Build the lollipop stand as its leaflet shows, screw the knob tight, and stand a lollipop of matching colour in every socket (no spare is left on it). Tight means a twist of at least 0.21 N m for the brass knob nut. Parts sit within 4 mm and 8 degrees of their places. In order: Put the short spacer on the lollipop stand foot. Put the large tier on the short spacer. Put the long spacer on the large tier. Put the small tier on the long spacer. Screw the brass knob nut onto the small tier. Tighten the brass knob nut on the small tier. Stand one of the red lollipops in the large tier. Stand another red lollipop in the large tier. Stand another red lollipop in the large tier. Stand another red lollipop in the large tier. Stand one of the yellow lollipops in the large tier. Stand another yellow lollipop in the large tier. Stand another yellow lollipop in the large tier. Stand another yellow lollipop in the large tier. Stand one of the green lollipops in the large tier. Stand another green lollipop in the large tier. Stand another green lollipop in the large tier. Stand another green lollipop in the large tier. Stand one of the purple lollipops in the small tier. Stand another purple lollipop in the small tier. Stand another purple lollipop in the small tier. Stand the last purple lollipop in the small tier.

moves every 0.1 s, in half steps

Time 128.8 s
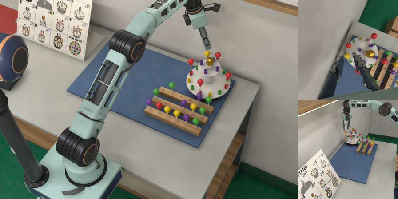C551 R542798561528596500515495401033e469732492

R462468420507506502500
R455490414505506503500
R455502414503504503500
R455506412503504503500
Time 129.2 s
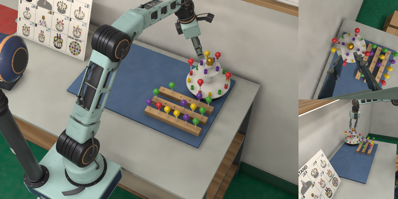C551 R533795543527596504512500401040e460712474

R454504410505504503500
R452504410503504503500
R454506410504504505500
R455506412504504505500
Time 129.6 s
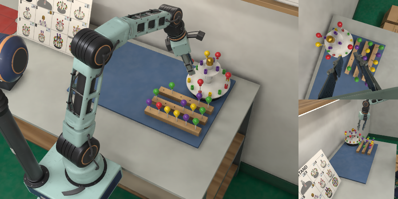C551 R522796524526596507509505401040e449701457

R454504410503504503500
R453504414503504503500
R456512415503506503500
R459526419503506503500
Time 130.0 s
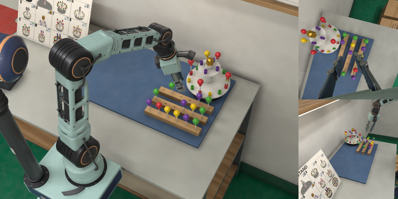C551 R512798504525596510506509401040e437695442

R465546429505504503500
R476568451505504503500
R485572473503504503500
R495560491503504503500
